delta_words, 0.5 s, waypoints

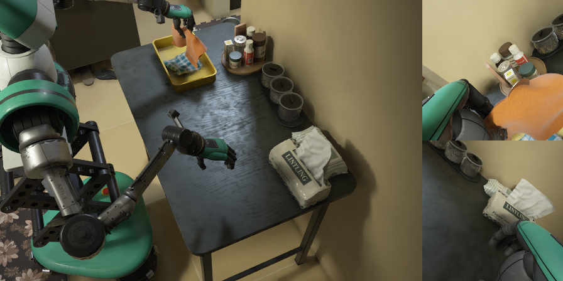R -11 991 686, 1 100 0, 93 -1 36, 56, tips 15 12 124, 21 82 126, 4 82 125, -13 82 122, -28 85 109. L -111 965 1292, 18 98 8, -93 20 -32, 10, tips 18 -27 126, 21 -53 126, 4 -50 127, -12 -48 122, -27 -49 110. Base. Camera 1127, -2 79 61, 100 2 0

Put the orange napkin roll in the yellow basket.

R right 0 close 1t500500500i500499500l500500500 L down 16 away 11 tipright 1 close 9t498478494i499511496m500507497r500501500l500500500 B500500500
